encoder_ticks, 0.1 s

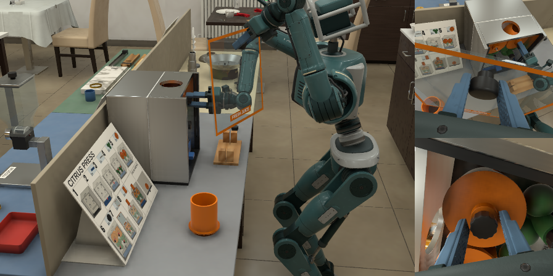R joints 122 -15 -136 101 -149 85 -156, 557 55 1018, 100 1 0, 0 -47 -88, 42. L joints 150 75 -82 91 -65 105 3, 343 388 1324, 66 -36 -67, -48 -88 -1, 35. Torso joints 329. Base. Camera 253 1855 1685, 12 -90 -41, -99 -13 -1
3434,1878,496,3193,356,3019,276,42,3757,2905,1112,3086,1314,3246,2087,35,329,0,0,2048

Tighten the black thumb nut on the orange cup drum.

3435,1878,496,3193,357,3019,275,2,3758,2904,1113,3085,1314,3245,2088,0,329,0,0,2048
